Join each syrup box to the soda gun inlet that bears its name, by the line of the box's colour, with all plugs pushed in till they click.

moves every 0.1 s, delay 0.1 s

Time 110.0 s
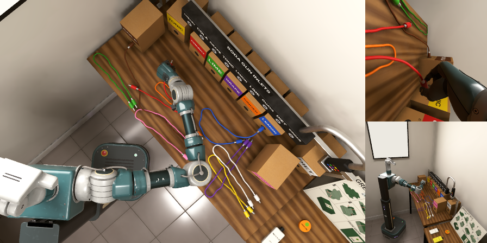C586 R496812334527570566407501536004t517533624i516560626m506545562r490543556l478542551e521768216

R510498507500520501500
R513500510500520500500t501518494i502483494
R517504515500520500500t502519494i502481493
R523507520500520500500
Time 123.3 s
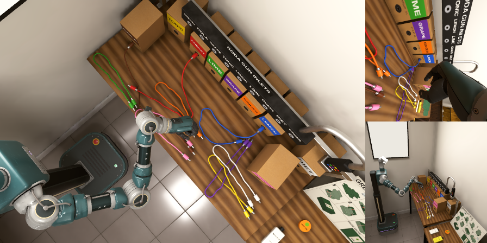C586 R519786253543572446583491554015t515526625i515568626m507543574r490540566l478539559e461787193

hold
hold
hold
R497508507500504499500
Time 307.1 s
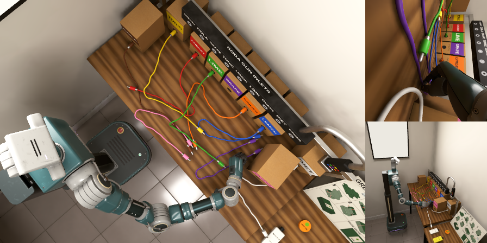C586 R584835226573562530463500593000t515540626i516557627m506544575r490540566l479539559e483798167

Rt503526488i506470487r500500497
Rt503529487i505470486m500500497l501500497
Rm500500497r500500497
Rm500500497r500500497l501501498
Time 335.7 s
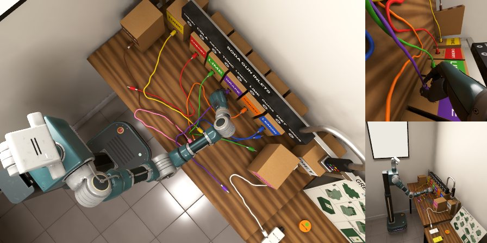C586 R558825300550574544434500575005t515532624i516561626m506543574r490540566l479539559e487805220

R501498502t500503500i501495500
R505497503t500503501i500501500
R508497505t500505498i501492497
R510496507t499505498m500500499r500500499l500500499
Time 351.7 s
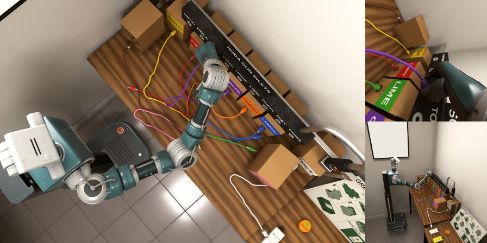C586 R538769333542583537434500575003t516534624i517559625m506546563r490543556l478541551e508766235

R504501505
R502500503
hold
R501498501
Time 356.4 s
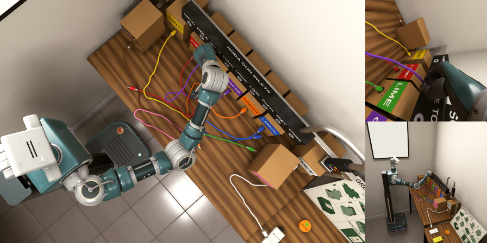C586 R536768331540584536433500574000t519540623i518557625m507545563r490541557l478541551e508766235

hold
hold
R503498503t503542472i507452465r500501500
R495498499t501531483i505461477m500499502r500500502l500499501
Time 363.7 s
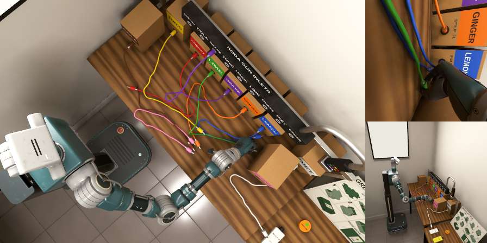C586 R592834237567569472539500592003t514533624i516559626m507543572r490540564l479539557e490797176

Rm500500497r500500497l501500497
Rm500500497
R498492500500499500500i508463480m500500497r500500497l500500498
R496480500500498500500t505537482m500500497r500501497l500500498
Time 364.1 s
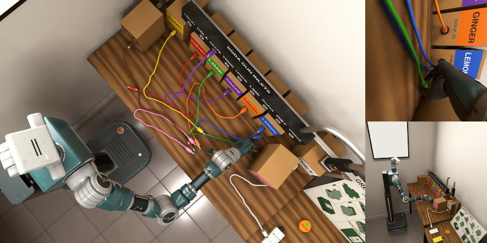C586 R592834238567569472538500592003t514534624i516559626m507543569r490540561l479539555e490797176

R492464500500496500500
R485451500500492500500m500500497r500501498l500501498
R479444501500488500500
R475443501500486501500
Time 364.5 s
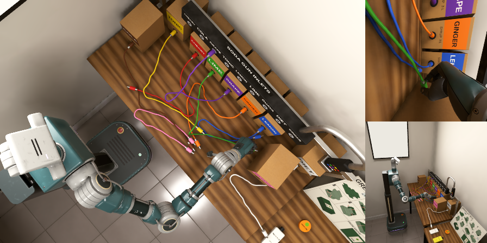C586 R588816238570569479529500596003t514534624i516560626m507544565r490541558l479540552e492787166

R472445502500486501500m500501498r500501499l500501499
R471445503500486501500
R470446504500485500500e501465477
R471444503500485500500r499501499l500501499e500466480
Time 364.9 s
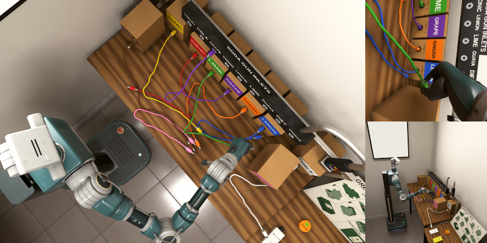C586 R577794240572569493509500600003t514534624i516560626m507545563r490542557l478541551e493773155

R471445503500486500500
R471445503500486501500
R471445504500485501500
R472445506501485500500
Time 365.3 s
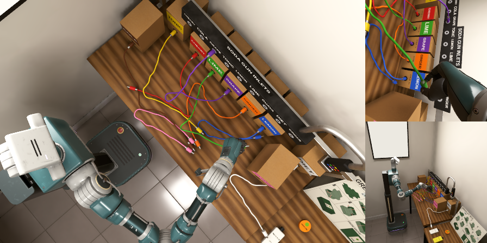C586 R566773242572569507490501599003t514534624i516560626m507545563r490542556l478542551e493760150

R474448513501483500500
R476454524500481500500
R481465537500479500500
R488477547500479500500
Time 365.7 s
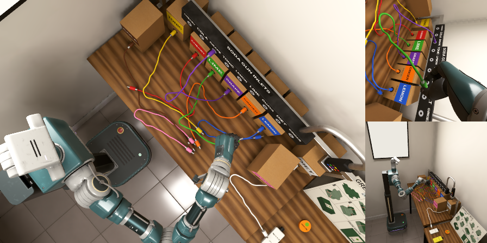C586 R557756249569569523469500595003t514534624i515560626m507545563r490542556l478542551e497759153

R494488553500480500500
R500495556500481500500
R507503555500483500500
R514511551501487500500
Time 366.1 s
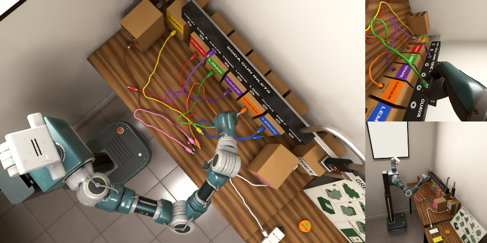C586 R556752271560569540444500583003t514534624i516560626m507545563r490542556l478542551e508765176

R517515541501491500500
R515514528500495499500
R510508515500498499500
R503504506
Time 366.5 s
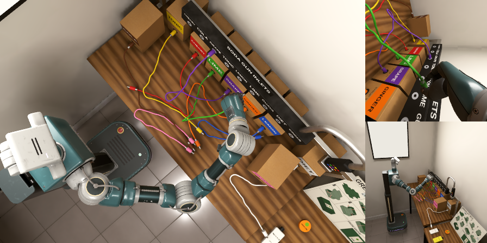C586 R564759287554569547434500575003t514534624i516560626m507545563r490542556l478542551e512766195

R500500501
hold
hold
hold
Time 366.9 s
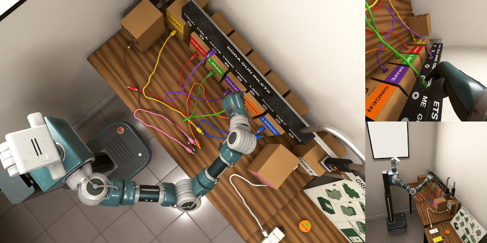C586 R564759287555569547435500576003t514534624i516560626m507545563r490542556l478542551e512767196

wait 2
R504505501499500501500
R510512502498500502500
R515517503497499504500
R516517503496499504500
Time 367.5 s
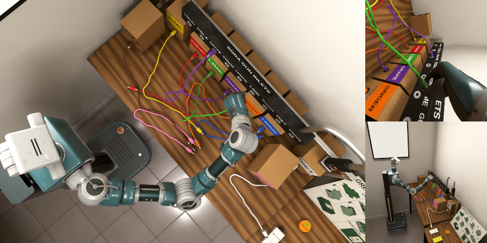C586 R566761287554570546435500576003t514534624i516560626m507545563r490542556l478542551e513767197

R514514504497500503500
R510510506
R506506506499500500500
R504502506499500500500
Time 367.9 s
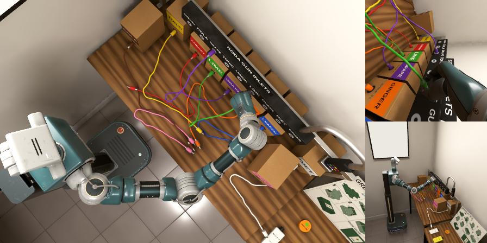C586 R572768289550574544434500575003t514534624i516560626m507545563r490542556l478542551e513765203

R504498505
R504498505
R504499505
R502501505
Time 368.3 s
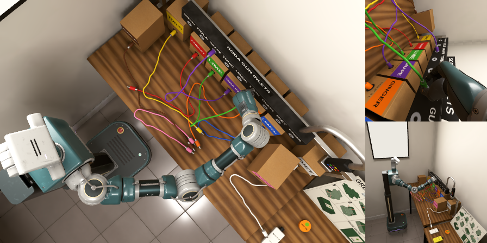C586 R575768290550575543434500575003t515534624i516560626m507545563r490542556l478542551e514764206

R502501505
R503502506
hold
R503501504
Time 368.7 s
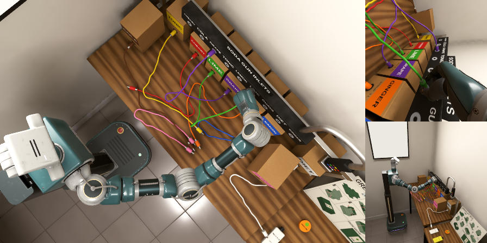C586 R575768291550575543434500575003t516534624i516559626m507545563r490542556l478542551e514763207

hold
R503500503
hold
hold
Rt502536482r500501499
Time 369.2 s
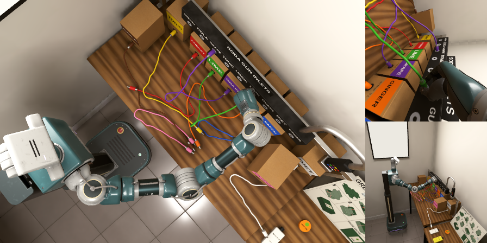C586 R575768291550575543434500575003t516534624i516560626m507545563r490542556l478542551e514763208

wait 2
R499500502t500519493i504480492
R497500500t500499500i500499500r500499500
R496501499i499501500
R494500497t500499500i499502500
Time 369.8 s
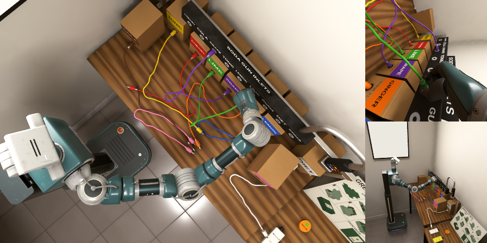C586 R575768291550575544434500575006t516532625i517560626m507545563r490542556l478542550e514764206

R489500492t500499500i499502500
R485501488i499503500
R488500490t500495499i499506499m500500503r500498502l501498502
R494499495t500496499i500504499m500500504r500499506l501498505
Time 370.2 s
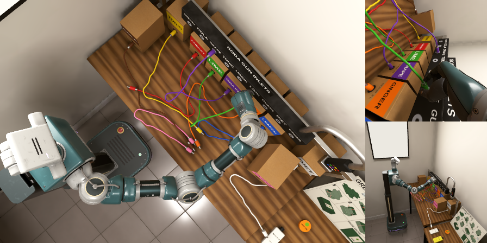C586 R572769289550575543434500575009t516530625i515563626m507545563r490542556l478542550e513766202

Rt500498500m500499504r500499505l500499504
R498500500m499499507l500499503
Rt500501500r500501504l500501503
Rm500500505l500500503
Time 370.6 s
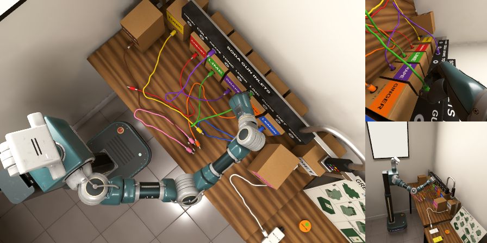C586 R571769287550575544434500575013t516527624i515567625m506543570r490541561l478539555e513767201

Rt499500500m500500502
Rm500500502r500500502l500500502
Rl501500501
Rr500499501
Rl501499501
Rt500505500i500495500
R498498500
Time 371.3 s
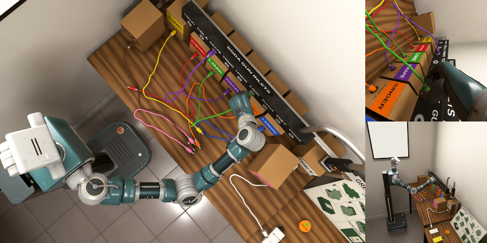C586 R571769287550575543434500575013t515527624i515567625m506543574r490541566l479540559e513767201

Rt500505500i500495500
Rt500505500i500495500
Rt500504500i500495500
Rt500504500i500495500
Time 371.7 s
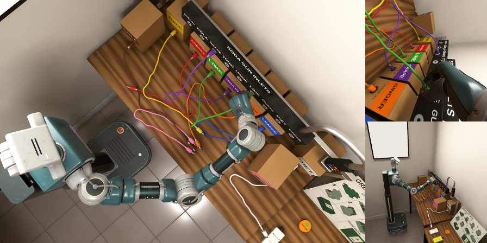C586 R571769287550575544434500575004t515533624i516561626m506543574r490541566l479539560e513767201

R501498502t500505500
R505498505t500508497i501491497
R508498508t502522491i504477490m500500497r500500498l500501498
R511499510t500520492i504478491r500500497l501500497
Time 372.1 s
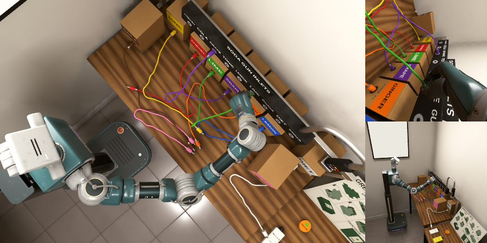C586 R571768287550575543434500575000t516536625i516558626m506543574r490541566l479539560e513766202

R512500510t499515494i502484493m500500497
R510501510t499516494i500483493m500500497r500500497l500500498
R510501509t499516494i501482492r500501498
R512502510t498517493i501480492l500501499
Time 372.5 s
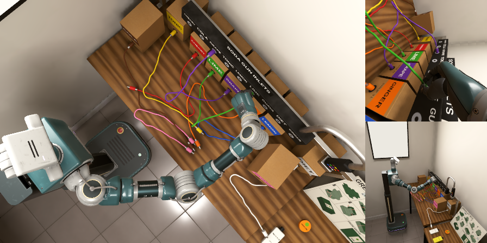C586 R573768288549576543434500575000t519537624i518557626m506543570r490540562l479539556e514764206

Ri500481492
hold
R512502510t497514495i500484494
hold
